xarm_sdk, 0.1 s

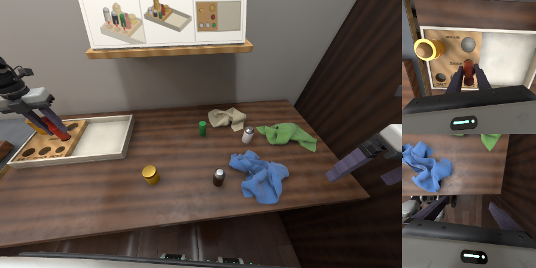R 328 -388 958, 0 -1 -100, 0 -100 1, 128. L 508 589 884, 0 0 -100, 35 -94 0, 34. Base. Head 3 49. Camera 148 4 1304, 66 3 -75, 5 -100 0
right.set_servo_cartesian([327.9, -388.1, 957.8, 179.7, 0.0, 0.0])
right.set_gripper_position(850)
left.set_servo_cartesian([507.6, 589.1, 883.7, 179.9, -0.1, 20.2])
left.set_gripper_position(225)
base.move(0.0, 0.0, 0.0)
head.move(3.0, 48.7)

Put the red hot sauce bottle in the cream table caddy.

right.set_servo_cartesian([327.8, -388.2, 957.9, 179.7, 0.0, 0.0])
left.set_servo_cartesian([506.7, 589.0, 883.6, 179.9, -0.1, 20.2])
left.set_gripper_position(132)
head.move(2.9, 48.6)
